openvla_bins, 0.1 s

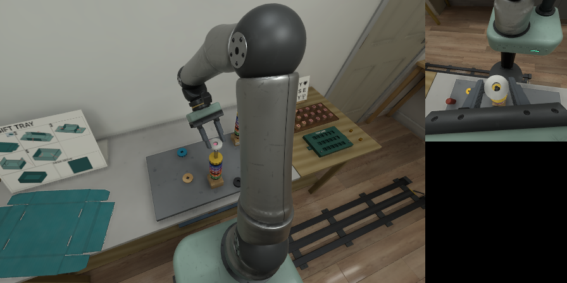R 10 0 620, 37 91 20, -85 42 -33, 45. Base. Head -19 52. Camera 818, 0 -61 -79

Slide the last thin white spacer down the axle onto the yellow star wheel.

129 132 132 128 128 128 81 128 128 128 128 128
